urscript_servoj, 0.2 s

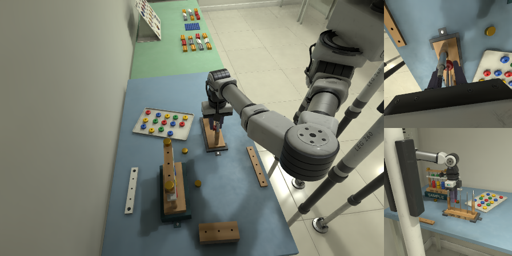R joints -57 96 97 137 91 80 10, 565 -63 898, 0 -1 -100, 100 1 0, 26. Torso joints 668. Base. Camera 706 490 1521, -5 -66 -75, -99 12 -4
servoj([-0.9950, 1.6674, 1.6975, 2.3851, 1.5950, 1.4047, 0.1785])
rq_move(195)
set_torso([0.668])
set_base([0.000, 0.000, 0.0000])

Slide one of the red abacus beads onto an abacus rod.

servoj([-0.9954, 1.6671, 1.6981, 2.3855, 1.5975, 1.4037, 0.1778])
rq_move(163)
set_base([0.000, 0.000, -0.0002])
